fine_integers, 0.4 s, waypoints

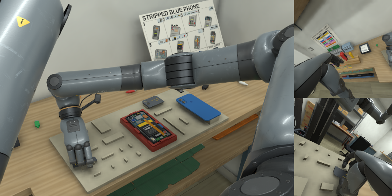R 563 -90 16, -15 13 -98, -66 73 20, 17, tips 17 23 108, 26 69 109, 6 44 75, -13 40 67. L 517 194 407, 0 0 -100, -100 0 0, 96, tips 17 13 122, 29 -106 123, 6 -107 125, -18 -107 121. Base. Camera 125 413 662, 36 -76 -55, -90 -43 1
56274,-8977,1606,10936,-28315,-2665,1662,1699,2343,10765,2599,6916,10905,560,4395,7527,-1307,3987,6690,51709,19415,40663,22212,-22213,-1,9600,1685,1262,12196,2906,-10596,12350,560,-10688,12460,-1799,-10703,12098,0,0,0

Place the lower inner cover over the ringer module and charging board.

56293,-8980,1485,10935,-28336,-2532,773,1699,2843,10765,2465,6056,10901,560,4396,7538,-1330,4045,6663,51720,19425,40697,22210,-22214,6,9600,1684,1262,12196,2906,-10596,12350,560,-10688,12460,-1799,-10704,12098,-2,-10,-2
